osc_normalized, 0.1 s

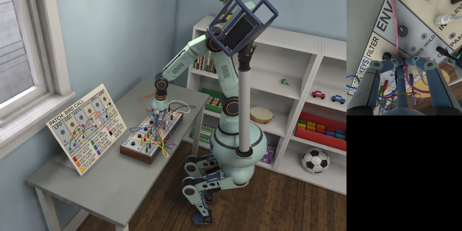R 357 50 821, 1 0 -100, -98 20 -1, 9, tips 0 -13 145, 11 5 145, -13 -2 144. Base. Camera 186 1343 1787, 6 -81 -58, -99 -12 7

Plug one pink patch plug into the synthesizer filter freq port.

[0.002, 0.000, 0.032, 0.000, 0.000, 0.000, 0.59, 0.000, 0.000, 0.000, 0.000, 0.000, 0.000, -0.003, 0.019, 0.005, 0.000, 0.000, 0.000]
